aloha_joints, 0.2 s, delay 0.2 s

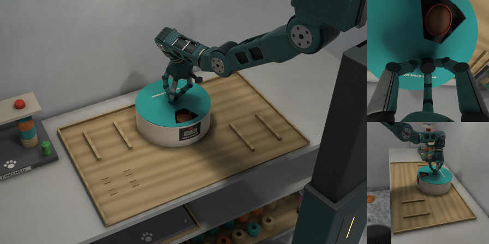R joints -7 44 44 -25 -101 -62, 592 40 145, 9 19 -98, 38 90 21, 30, tips 0 -23 152, 20 12 152, -21 12 152. Torso joints 798. Base. Camera -566 960 1333, 57 -48 -67, -64 -77 0
[-0.114, 0.767, 0.764, -0.430, -1.763, -1.090, 0.20, 0.000, -0.023, 0.152, 0.020, 0.012, 0.152, -0.021, 0.012, 0.152, 0.798, 0.000, 0.000, 0.000]

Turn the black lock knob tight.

[-0.085, 0.850, 0.594, -0.061, -1.929, -0.129, 0.10, 0.000, -0.010, 0.147, 0.007, 0.004, 0.145, -0.006, 0.003, 0.145, 0.798, 0.000, 0.000, 0.000]
